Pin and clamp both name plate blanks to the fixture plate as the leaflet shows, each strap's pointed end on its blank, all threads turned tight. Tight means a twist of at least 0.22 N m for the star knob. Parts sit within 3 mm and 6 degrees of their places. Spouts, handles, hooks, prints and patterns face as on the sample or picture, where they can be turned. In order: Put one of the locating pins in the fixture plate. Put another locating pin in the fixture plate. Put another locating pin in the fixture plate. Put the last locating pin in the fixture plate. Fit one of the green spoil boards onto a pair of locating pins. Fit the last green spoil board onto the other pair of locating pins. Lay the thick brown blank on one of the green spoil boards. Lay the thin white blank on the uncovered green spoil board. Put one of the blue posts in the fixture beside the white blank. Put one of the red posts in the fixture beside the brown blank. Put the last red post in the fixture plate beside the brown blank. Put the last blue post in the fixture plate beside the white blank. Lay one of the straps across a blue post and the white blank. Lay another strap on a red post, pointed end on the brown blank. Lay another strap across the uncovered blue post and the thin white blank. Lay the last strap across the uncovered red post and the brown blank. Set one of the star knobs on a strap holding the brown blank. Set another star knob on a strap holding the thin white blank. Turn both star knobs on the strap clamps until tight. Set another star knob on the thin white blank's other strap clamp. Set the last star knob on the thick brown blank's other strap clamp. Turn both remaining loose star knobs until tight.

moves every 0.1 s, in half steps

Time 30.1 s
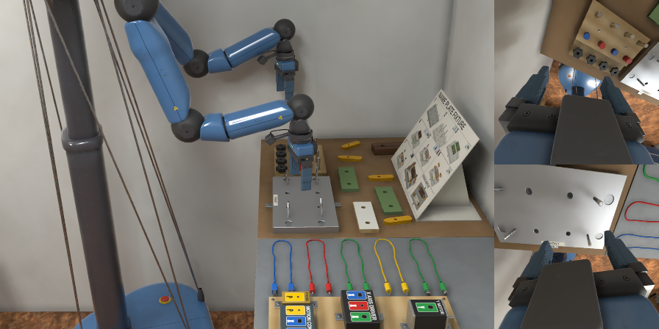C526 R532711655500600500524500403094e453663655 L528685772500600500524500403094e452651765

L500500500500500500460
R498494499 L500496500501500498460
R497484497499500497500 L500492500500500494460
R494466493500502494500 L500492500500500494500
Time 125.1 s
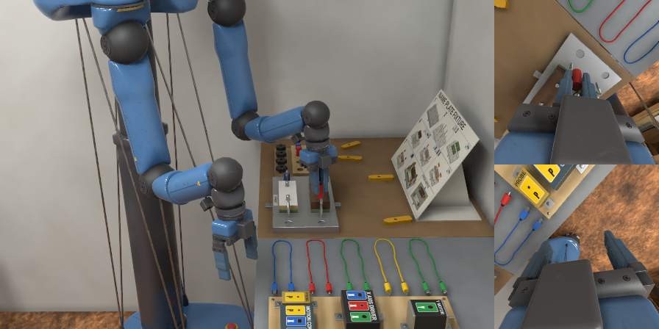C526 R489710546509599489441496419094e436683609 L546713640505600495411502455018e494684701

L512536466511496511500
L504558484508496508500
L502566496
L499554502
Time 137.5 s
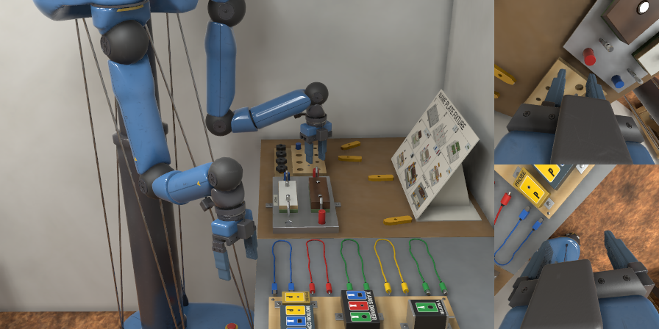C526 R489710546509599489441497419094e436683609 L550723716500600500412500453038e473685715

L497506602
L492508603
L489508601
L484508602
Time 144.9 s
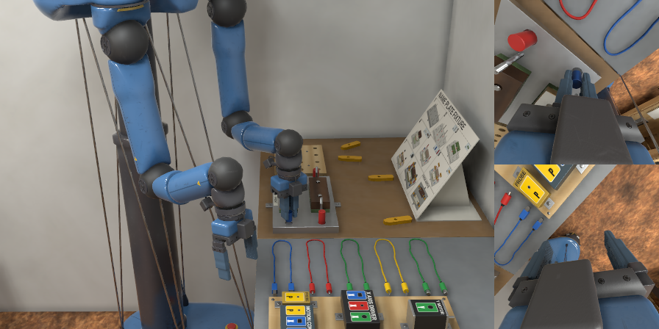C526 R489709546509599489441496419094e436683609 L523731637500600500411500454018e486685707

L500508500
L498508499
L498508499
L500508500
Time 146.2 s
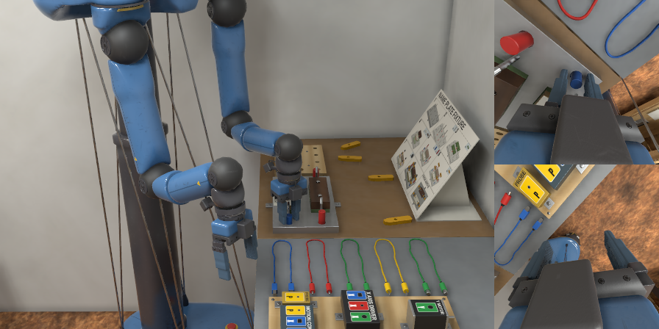C526 R489709546509599489441496419094e436683609 L523733637500600500411500453032e486685707

L501468503500498500500
L508448508500492500500
L517436516500486500510
L538446533499478497500
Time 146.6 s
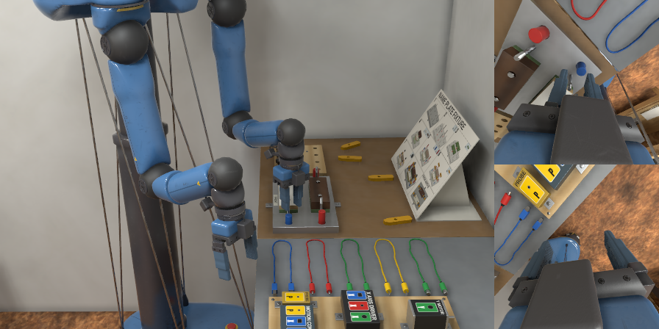C526 R489710546509599489441496419094e436683609 L526721640500600499415500447032e487685707

L560464555499474497500
L573484569498472499500
L578498573500472500500
L580506574502472501500
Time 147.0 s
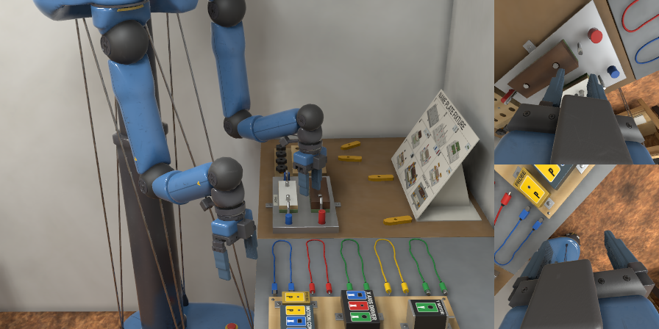C526 R489709547509599489441496419094e436683609 L542719655501600498428499430042e487685709

L580508574504470502500
L583508573504470502500
L583508573502472501500
L580510574501472498500
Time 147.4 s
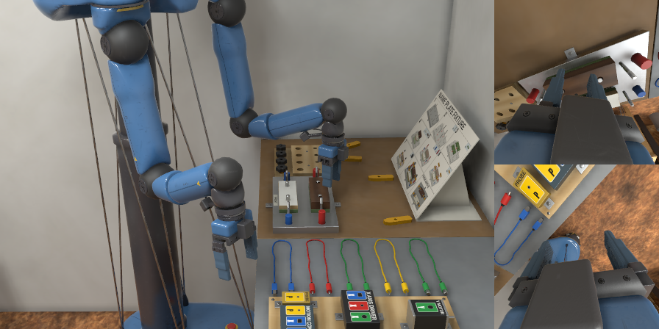C526 R489710546509599489441497419094e436683609 L559720671499600499446499416042e492685709

L580514574501470498500
L580518574503470499500
L580522574503470499500
L581524572501470498500
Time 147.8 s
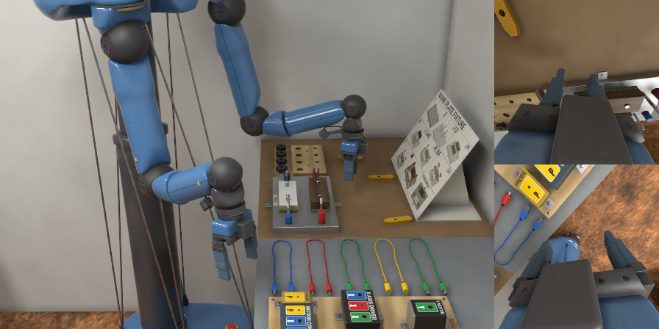C526 R489709546509599489441497419094e436683609 L577724687500600500466500406042e501683709

L581526572501472498500
L581526572500472500500
L579524571500470500500
L576522568501472498500
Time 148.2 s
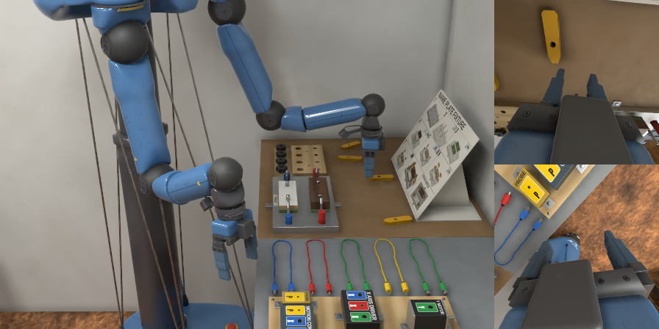C526 R489709546509599489441496419094e436683609 L594730703499600499488499401042e513680711

L568522560501476498500
L549516544501482498500
L530508527503490499500
L514504512
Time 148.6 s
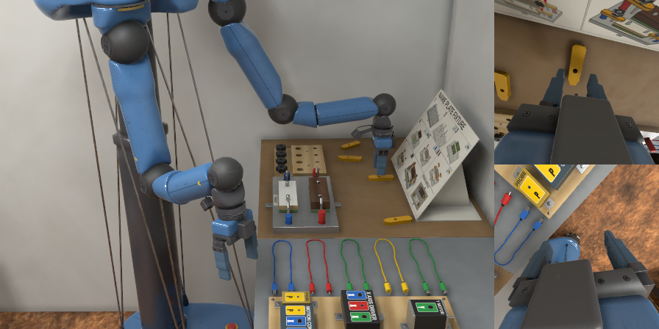C526 R489709547509599489441496419094e436683609 L603733711500600500499500400042e523676714

hold
hold
hold
L500506500498498499500
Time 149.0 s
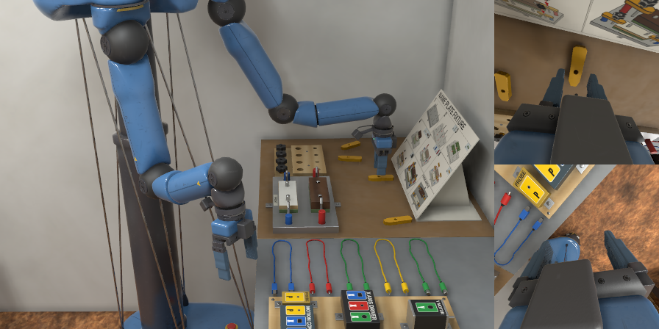C526 R489709546509599489441496419094e436683609 L603733711500600500499500400042e523676714

L500516500
L499524502
L499528502
L500524500
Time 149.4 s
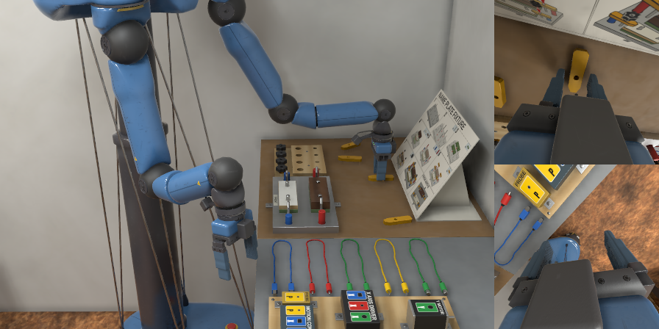C526 R489709546509599489441496419094e436683609 L603739711500600500499500400042e523676714

L500516500500498500500
hold
hold
L500500500500500500469
hold
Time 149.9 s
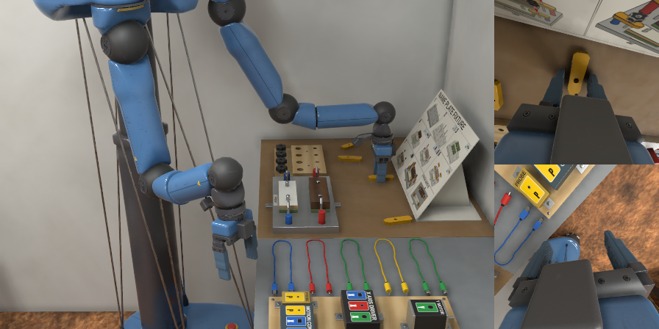C526 R489709546509599489441496419094e436683609 L603740711500600500500500400042e524675714

hold
L500500500
hold
hold
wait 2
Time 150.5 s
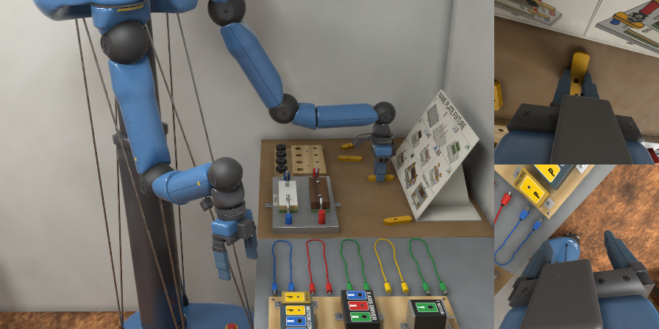C526 R489709546509599489441496419094e436683609 L603740711500600500500500400023e524675714

L496490498500504500500
L492478494500508500500
L475468481500518500500
L458464465500528500500
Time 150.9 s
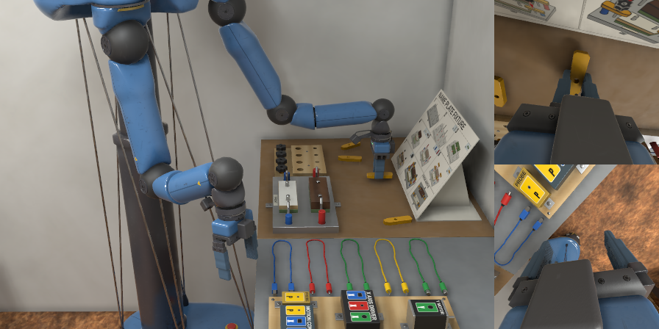C526 R489709547509599489441496419094e436683609 L601736710500600500493500400023e521677713

L445468456500532500500
L440472452500534500500
L440476452500534500500
L440478452499534502500
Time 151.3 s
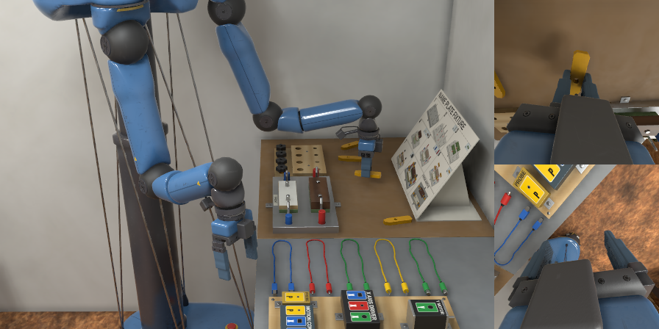C526 R489709546509599489441496419094e436683609 L588730699501600500468500405023e509681711

L438480451497534501500
L439480449498536499500
L439480449500536500500
L438480451499534502500
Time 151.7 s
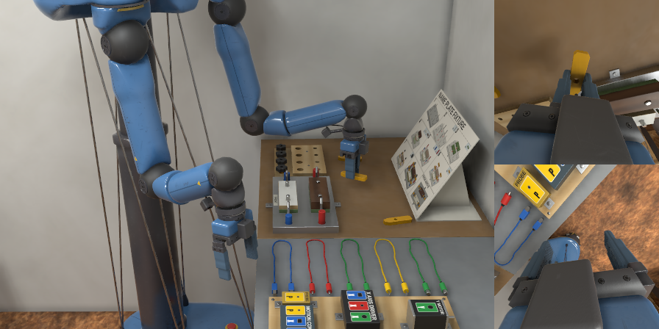C526 R489709546509599489441496419094e436683609 L575725688501600499444500417023e499684710

L438480451499534502500
L438482451500534500500
L438486451500534500500
L439488449497536501500
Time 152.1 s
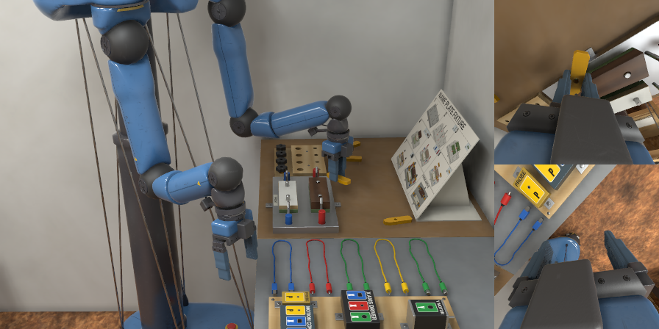C526 R489709546509599489441496419094e436683609 L561721677501600500424500434023e491685710

L437488448497536501500
L436490450500534500500
L439492449498534499500
L439492449498534499500
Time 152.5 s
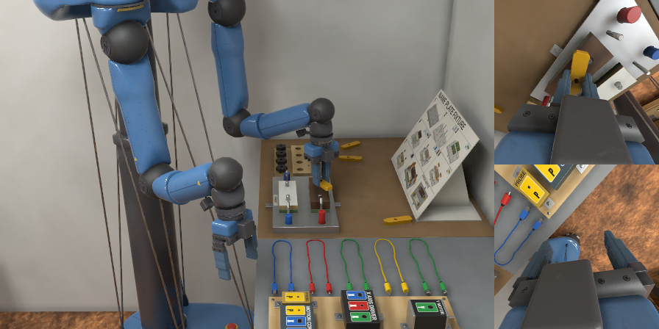C526 R489709546509599489441496419094e436683609 L547719666501600499410500457023e486685712

L439490449497534497500
L439490449496534498500
L439492449498534499500
L439494449498534499500
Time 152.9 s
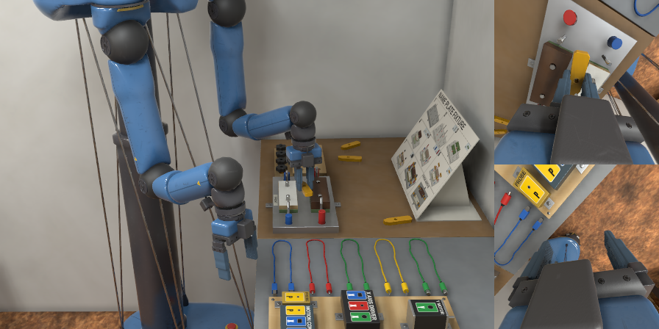C526 R489709546509599489441496419094e436683609 L534717654502600497402502482023e484685713

L444498453498532499500
L451502461499526502500
L469508474503518503500
L487512490505510504500
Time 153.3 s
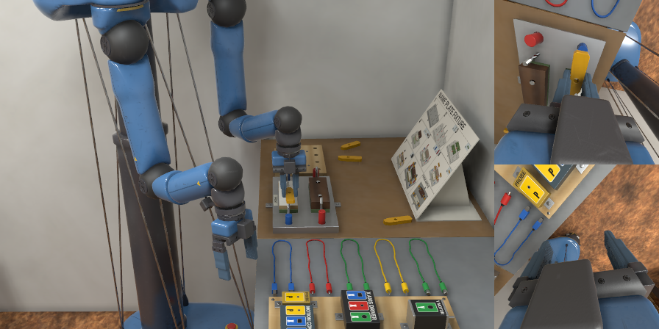C526 R489709546509599489441496419094e436683609 L524718646501600497400501502023e484685712

L496508498
hold
hold
L499500502
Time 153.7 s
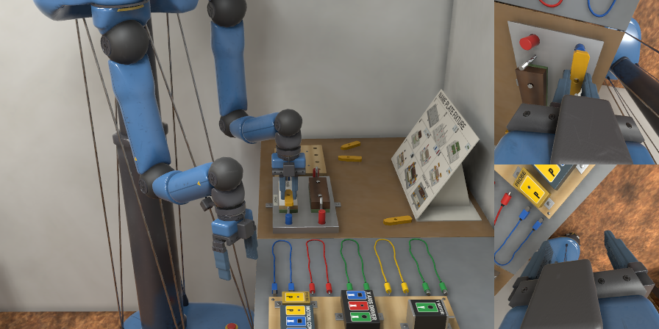C526 R489709546509599489441496419094e436683609 L523719646500600498400500503023e484685712

L500504500502500501500
L500508500502502501500
L500510500
L500510500
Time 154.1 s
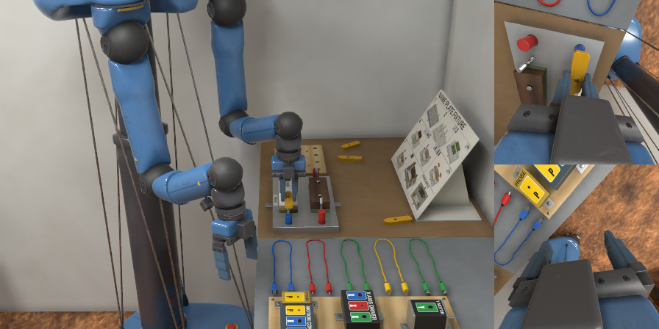C526 R489710546509599489441496419094e436683609 L523721646500600499400500504023e484685712

L500510500
L499510502
L499510502
L500510500
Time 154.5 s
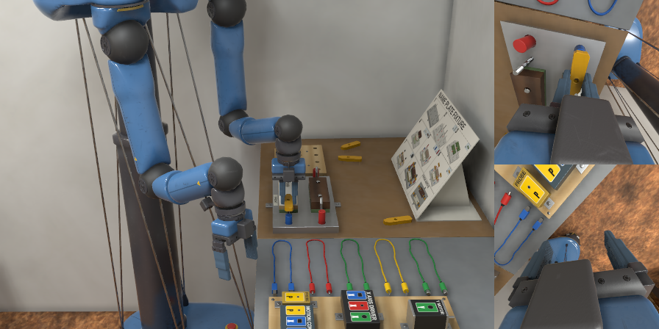C526 R489709546509599489441496419094e436683609 L523723646500600499400500504023e484685712

L501510498
L500510500
L500510500
L500510500
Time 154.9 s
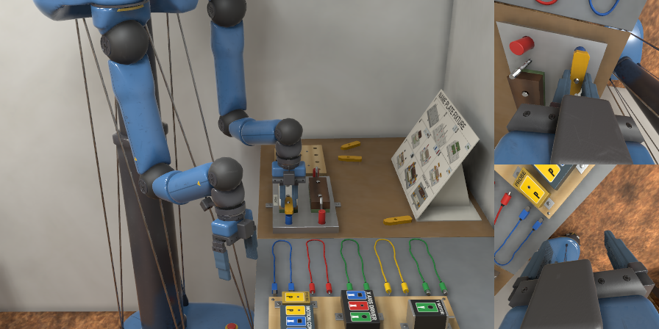C526 R489709546509599489441496419094e436683609 L523726646500600499400500504023e483685713

L500508500
L500508500
L500510500
L500510500502500501513
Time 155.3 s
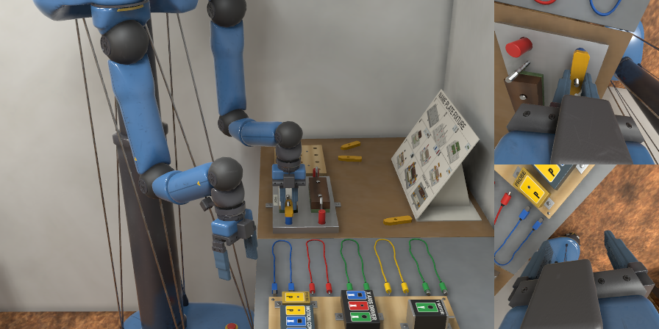C526 R489709546509599489441496419094e436683609 L523728646500600500400500504023e483685713

hold
L500502500
hold
hold
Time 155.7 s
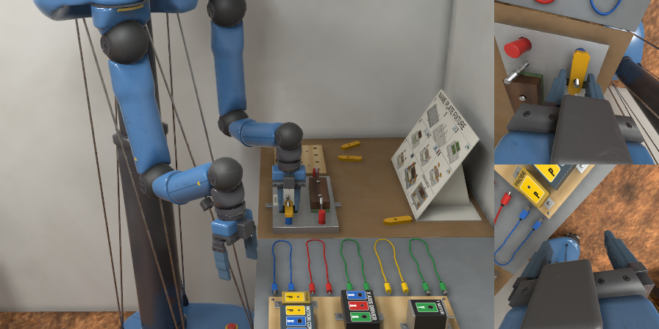C526 R489710546509599489441496419094e436683609 L523729646499600500400499504036e483685713

hold
hold
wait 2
L500486500500498500500
L502474501499494497506
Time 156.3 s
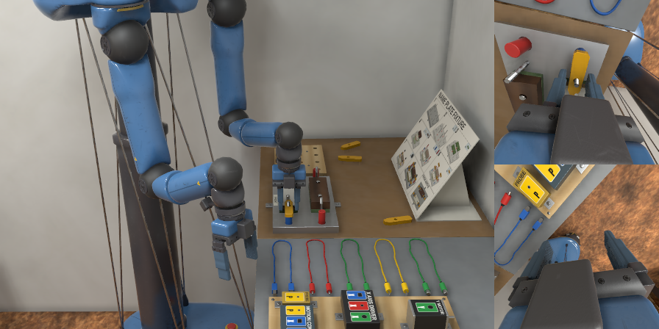C526 R489709546509599489441496419094e436683609 L523727646499600500400499504036e483685713

L515462500499482497500
L533456498498468499500
L560464496498454499500
L584478496498446499500
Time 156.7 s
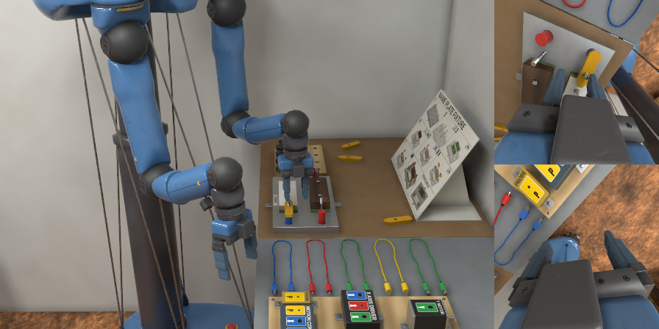C526 R488709547509599489441496419094e436683609 L531719645501600499402501481042e487685708

L597488495500442500500
L599494495502438501500
L599504495502438501500
L599512495502438501500
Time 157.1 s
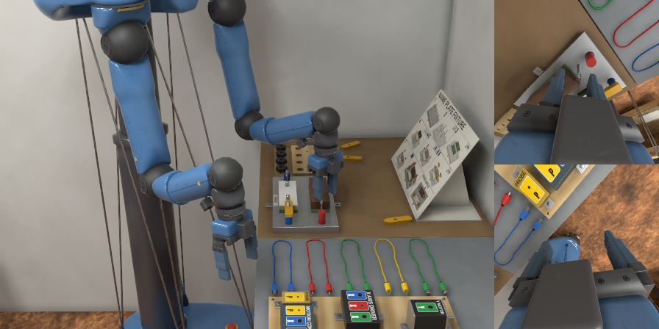C526 R489710546509599489441496419094e436683609 L552718644500600500421500439042e498683699

L599520495502438501500
L597526496500438500500
L597530496501438498500
L597532495501438498500
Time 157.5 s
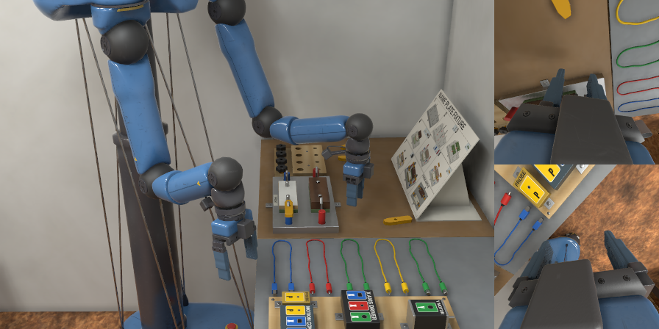C526 R489709546509599489441496419094e436683609 L574724644499600501458500409042e512677692

L596532494499440497500
L593532495499440497500
L584530496499446497500
L571524495501454498500
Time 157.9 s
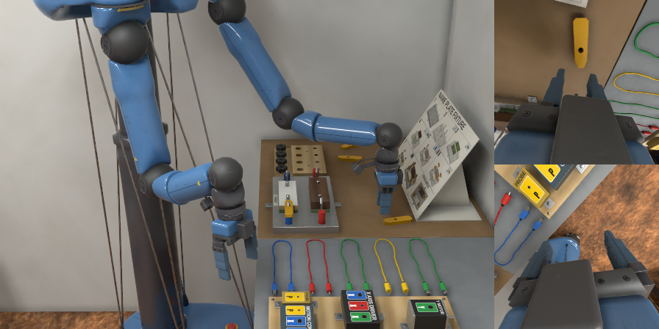C526 R489709546509599489441496419094e436683609 L594730643500600500501500400042e527668686

L552516495501468498500
L531510498499482497500
L513506499
hold
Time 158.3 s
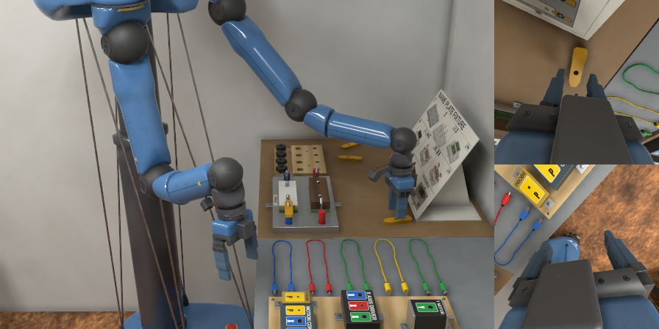C526 R489710546509599489441496419094e436683609 L602733642500600500518500402042e535662683

L498498499500500500500
hold
hold
L500506500
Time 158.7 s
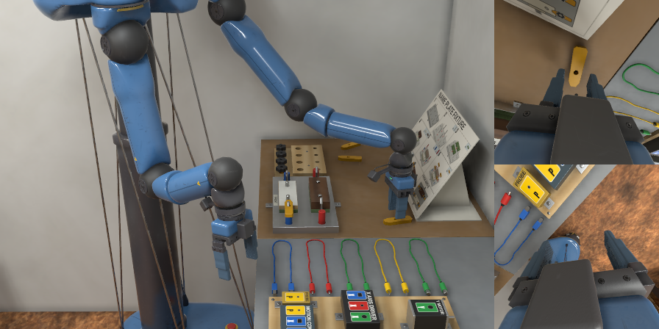C526 R489709546509599489441496419094e436683609 L602733642500600500518500402042e535661683

L499514502
L497522501
L498528499
L500524500
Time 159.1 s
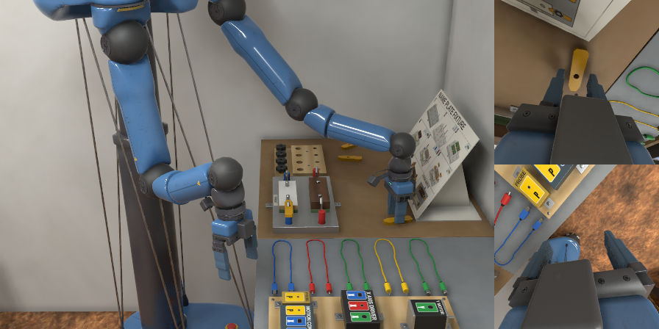C526 R489709546509599489441496419094e436683609 L602738642500600501518501402042e535661682

L500516500
hold
hold
L499500502498500499469
